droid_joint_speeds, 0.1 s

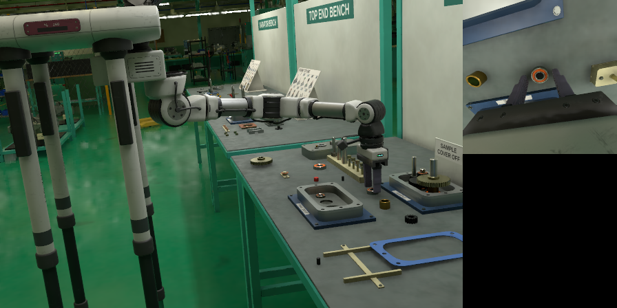R joints -23 83 89 80 98 90 123, 808 -178 843, 0 0 -100, 0 100 0, 50. Torso joints 635. Base. Camera 219 -1480 1309, 13 96 -23, 98 -15 -9

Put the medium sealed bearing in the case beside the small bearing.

[0.01, -0.01, 0.01, -0.01, 0.01, -0.01, 0.00, 0.54, 0.000, 0.000, 0.000, 0.00]
